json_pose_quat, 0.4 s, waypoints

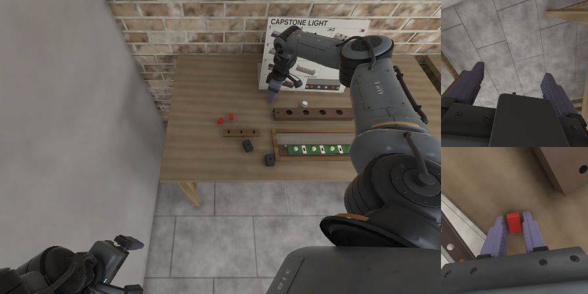R 394 -701 862, 0 0 -100, -19 98 0, 28. L 340 121 1077, 0 0 -100, 20 -98 0, 94. Base. Head -52 63. Camera 199 -50 1567, 28 -36 -89, -79 -62 0
{"right": {"position": [0.394, -0.701, 0.862], "rotation": [0.000, -0.095, 0.996, 0.001], "gripper": 0.028}, "left": {"position": [0.340, 0.121, 1.077], "rotation": [0.001, 0.995, 0.098, -0.001], "gripper": 0.094}, "base": [0.000, 0.000, 0.000], "head": [-0.906, 1.100]}

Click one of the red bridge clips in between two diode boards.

{"right": {"position": [0.394, -0.700, 0.862], "rotation": [-0.001, -0.097, 0.995, -0.005], "gripper": 0.003}, "left": {"position": [0.340, 0.120, 1.077], "rotation": [-0.001, 0.996, 0.094, 0.000]}, "head": [-0.888, 1.098]}
